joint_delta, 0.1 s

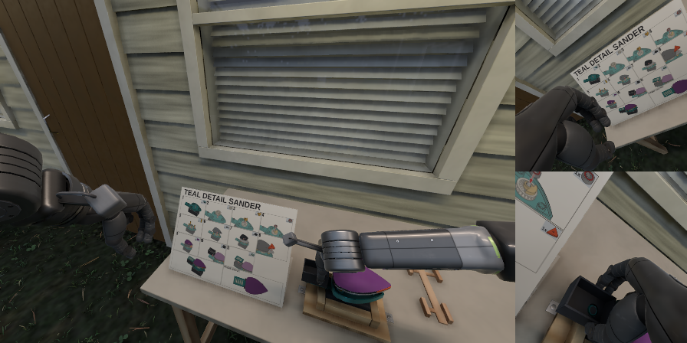R joints 100 43 -112 119 50 -78 106, 467 -179 111, 0 2 -100, 94 -35 -1, 41, tips 14 18 124, 24 73 125, 6 74 125, -10 43 56, -22 42 51. L joints 116 68 -82 133 86 -85 56, 372 222 323, 0 0 -100, -98 18 0, 19, tips 15 -30 124, 24 -63 125, 7 -64 125, -10 -41 66, -21 -39 60. Torso joints 294. Base. Camera 104 0 614, 89 -1 -46, -1 -100 0

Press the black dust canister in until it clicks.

R490500496498490504504485t504536489i498482496m500483494r500500500l501499501 L500499500499500500500501t500500500i500499501m500500500r500500500l501500500 B500500500
